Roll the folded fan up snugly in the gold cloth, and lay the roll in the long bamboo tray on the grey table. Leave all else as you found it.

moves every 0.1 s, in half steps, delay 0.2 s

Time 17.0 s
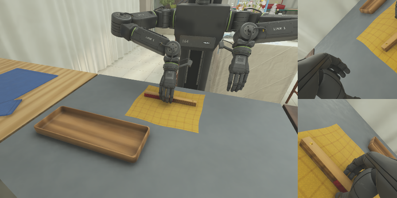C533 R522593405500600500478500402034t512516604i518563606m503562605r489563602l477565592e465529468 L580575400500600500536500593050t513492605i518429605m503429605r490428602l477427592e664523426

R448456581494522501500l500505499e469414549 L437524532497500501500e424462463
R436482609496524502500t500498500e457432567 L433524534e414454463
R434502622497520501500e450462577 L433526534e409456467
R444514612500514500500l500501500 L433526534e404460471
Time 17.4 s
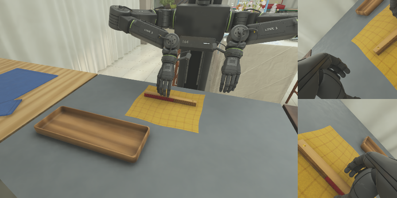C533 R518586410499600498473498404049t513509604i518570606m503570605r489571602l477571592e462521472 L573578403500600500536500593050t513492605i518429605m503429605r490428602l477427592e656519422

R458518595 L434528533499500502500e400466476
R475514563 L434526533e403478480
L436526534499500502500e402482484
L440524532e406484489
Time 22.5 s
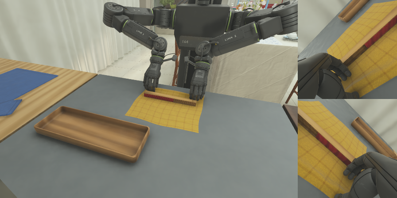C533 R505594427499600498464498407037t512513605i518562605m503562605r489563602l477564592e453521485 L548594410499600497536503593032t513482604i518438605m504438605r490437602l477436592e621515414

Rt501503500r500497500l500497500 Lt501486497i500507499
Rt501508498i500497499m500498499r500494500l500494500 Lt501489498i500506499m500505499r500502500l500503500
Rt501511498i500494499m500496499l500494500 Lt500494498i500505499m500504499r500503500l500503500
R500502500t501514497i500493499m500495499 Lt500496499i500504499m500504499r500504500l500503500
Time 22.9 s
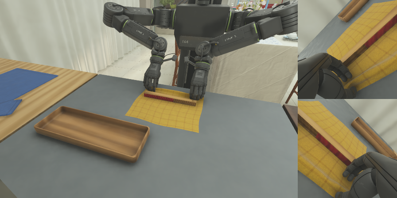C533 R505594427499600498464498407030t512516605i518559605m503559605r489558602l477561592e453521485 L548594410499600497536503593016t513471602i518444604m504441605r490443602l477442592e621515414

Rt501512497i500494499m500496499r500498500l500497500 Lt500497499i500504499m500503499l500503500
Rt501509498i500495499m500496499r500497500l500497500 Lm500502500
Rt499493502i500503501m500502501r500501500l500501500 Lt500498500m500502500r500502500l500502500
Rt499496502i500501501m500500501r500497500l501498500 Lt500498500i500501500r500502500l500502500
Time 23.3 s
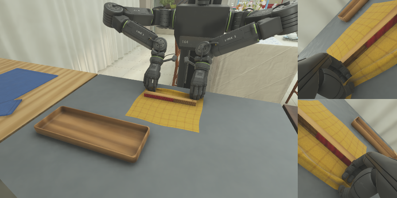C533 R505594427499600498464497407011t513529602i518552604m503554604r489553602l476555592e453521485 L548594410499600497536503593004t514464601i518449603m504446604r490447602l477445592e621515414

Rt500500501i500499500m500499500l501498500 Lm500502500r500502500
Rt501510497i500494498m500497499 L500500500t500498499i500502500m500502500r500502500l500502500
Rt501511497i500494498m500496499r500498500l500497500 Lt500498499i500503500m500502500r500502500
Rr500498500 Lm500502500l500502500
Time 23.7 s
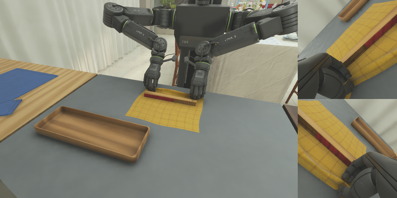C533 R505594427499600498464497407012t513528603i518552605m503554605r489551602l477552592e453521485 L548594410499600497536503593001t514462601i518450603m504448604r490449602l476448592e621515414

Lt500497499
Rt500504499i499497500m500498500r500498500l500498500 Li500503499r500501500
Ri499496500 Lm500501500r500501500l500501500
R500500500m500498500r500498500l500498500 L503498499t500496499
Rt501505499i500495499m500498500r500498500l500498500 Li499504499m500501500r500501500
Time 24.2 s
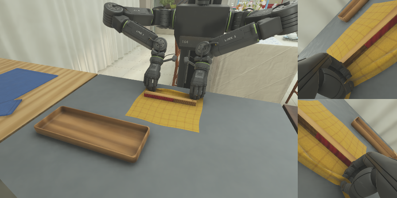C533 R505594427499600498464497407000t514536601i518548604m503549604r489548602l477549592e453521485 L548594410499600497536503593000t514462601i518451604m504450604r490451602l476450592e621515414

Rt501506498i500494498m500497500r500498500l500498500 Ll501501500
R500498500r500498500l500498500 L500498500m500501500r500501500
R501486498504500498500t501507497i500493498m500497499r500498500l500498500 L498488499506500499500t501496499i500505499r500501500l500501500
R499474494509500497500 L498474496509500497500t501495499m500501500l500501500e504476505
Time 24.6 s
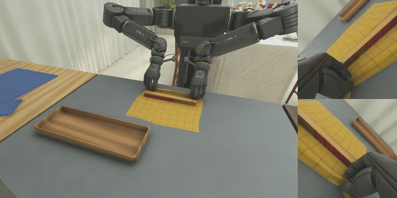C533 R505594427499600497464497407000t513536602i517547605m503547604r489545602l477547592e453521485 L548594410499600497536503593000t513462601i517451604m504451604r490452602l477451592e621515414

R496464488516500494500 L498464489516500494500m500502500r500501500l500501500e507466507
R495458482520500492500r500499500 L495458482520500492500i500506498r500502500l500501500
R492460476524500490500t501507498 L492462476524500490500t501494498m500502500l500502500
R492466473526500491500 L489466473526500491500i500507498r500502500
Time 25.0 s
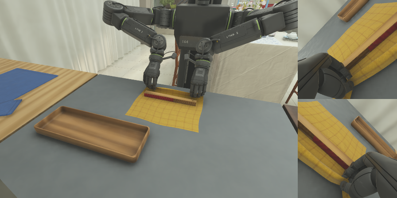C533 R505591426501600503464503407000t514536602i518547605m503545604r489544602l477545592e453519485 L548590409501600503536497593000t513461602i518451605m504452604r490453602l477452592e622512414

R495476479l500499500 L492476480m500502500
R498486489t501508497i499492497m500499500r500499500 Lt501494497m500502499l500501500
Rm500498500 Lt500493497r500501500l500501500
Li499508497m500502499
